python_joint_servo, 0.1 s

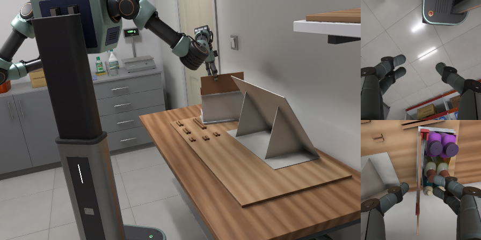R joints 5 45 103 36 -100 -19, 454 -473 270, 10 -16 -98, 89 46 2, 39, tips 0 -29 146, 12 27 146, -12 27 146. L joints -36 38 139 30 -96 28, 233 299 216, 0 0 -100, -100 0 0, 49, tips 0 34 146, 12 -33 147, -12 -33 147. Torso joints 918. Base. Camera -1241 -839 667, 89 30 -34, 29 -95 -10
right.servo_j([0.082, 0.788, 1.804, 0.633, -1.737, -0.340])
right.gripper.move(0.039)
right.move_thumb(0.000, -0.029, 0.146)
right.move_index(0.012, 0.027, 0.146)
right.move_middle(-0.012, 0.027, 0.146)
left.servo_j([-0.632, 0.660, 2.434, 0.517, -1.669, 0.487])
left.gripper.move(0.049)
left.move_thumb(0.000, 0.034, 0.146)
left.move_index(0.012, -0.033, 0.147)
left.move_middle(-0.012, -0.033, 0.147)
torso.move(0.918)
base.move(0.000, 0.000, 0.000)

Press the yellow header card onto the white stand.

right.servo_j([0.088, 0.794, 1.813, 0.641, -1.749, -0.334])
right.move_thumb(0.000, -0.029, 0.145)
right.move_middle(-0.012, 0.028, 0.146)
left.gripper.move(0.050)
